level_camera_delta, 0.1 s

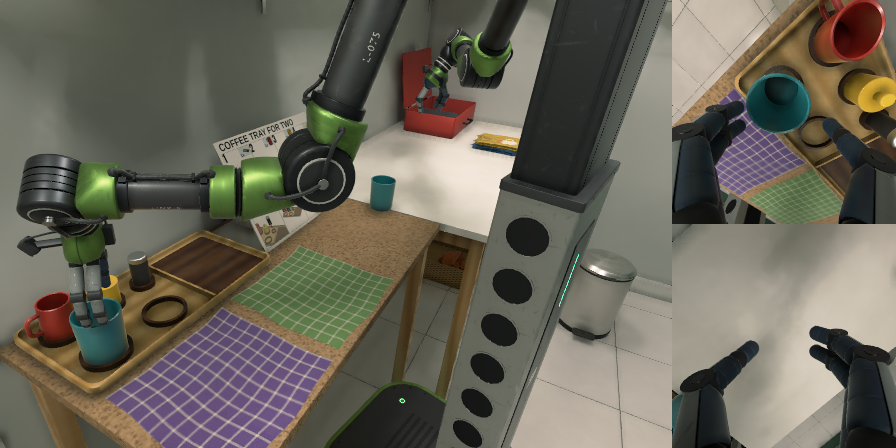R 361 341 1562, 0 96 29, 88 -14 45, 56, tips 0 -37 145, 12 36 147, -12 36 147. L -375 465 565, 0 100 -2, -30 2 95, 86, tips 0 53 146, 12 -51 147, -12 -51 147. Base. Camera 592, 2 47 88, 100 -5 0

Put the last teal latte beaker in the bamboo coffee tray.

R500500500500500500501t500499500i500500500m500500500 L536481544500507499510t500505500i500495500m500494500 B500500500
